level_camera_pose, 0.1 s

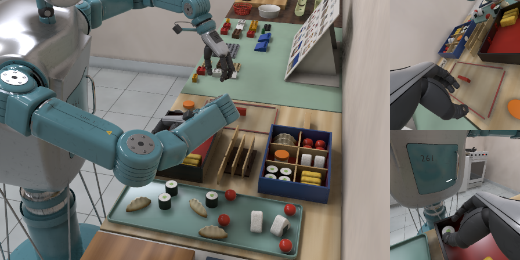R -110 730 998, -57 76 -32, -50 -1 87, 17, tips 15 24 124, 15 70 125, 7 43 74. L 65 679 1337, 0 100 0, -72 0 69, 40, tips 15 -20 124, 21 -74 125, 4 -74 125. Base. Camera 1590, 0 55 83, 100 1 0
R472682500443576468450499587017t500500500i500500500m500500500 L516670584500600500428500569040t500500500i500500500m500500500 B500500500

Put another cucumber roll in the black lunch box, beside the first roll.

R472681500442575468450499587018t500499500m500500501 Lt500501500m500501500
